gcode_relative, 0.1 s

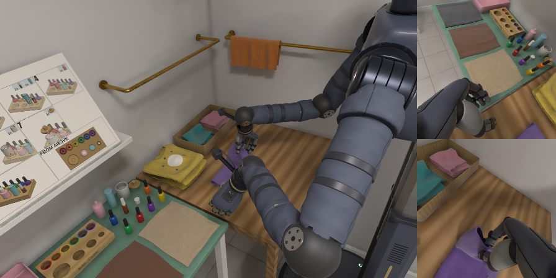R 505 -82 90, 18 25 -95, -5 -96 -26, 0, tips 17 35 124, 21 48 125, 7 47 124, -12 47 121, -28 49 109. L 436 238 152, 41 -59 -70, -28 -81 52, 31, tips 15 -24 124, 21 -69 125, 4 -70 125, -13 -70 121, -28 -72 109. Base. Camera 99 824 858, 43 -70 -58, -88 -47 -8

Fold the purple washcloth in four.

T1 G91 G1 X0.3 Y5.8 Z0.6 A0.6 B-0.3 C0.3 S0.0
T2 G91 G1 X0.0 Y0.0 Z0.0 A0.0 B0.0 C0.0 S30.5
